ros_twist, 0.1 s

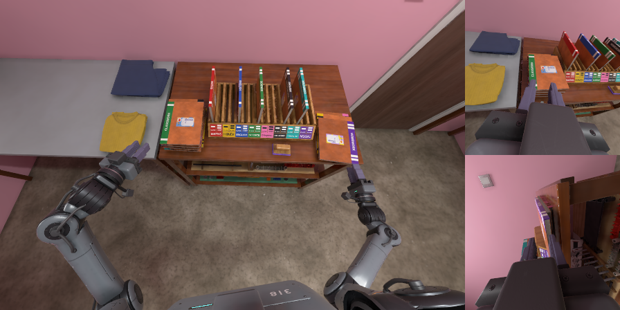R 358 -584 49, 98 -14 -12, -12 2 -99, 28. L 495 273 255, 83 -34 -44, -37 -93 0, 28. Base. Camera 215 -8 789, 36 -5 -93, -14 -99 0

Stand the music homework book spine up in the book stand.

right_twist: {linear: {x: 0.070, y: -0.027, z: -0.048}, angular: {x: -0.05, y: -0.39, z: 0.01}}
right_gripper: {position: 0.028}
left_twist: {linear: {x: 0.000, y: 0.000, z: 0.000}, angular: {x: 0.00, y: 0.00, z: 0.00}}
left_gripper: {position: 0.028}
cmd_vel: {linear: {x: 0.000, y: 0.000}, angular: {z: 0.00}}
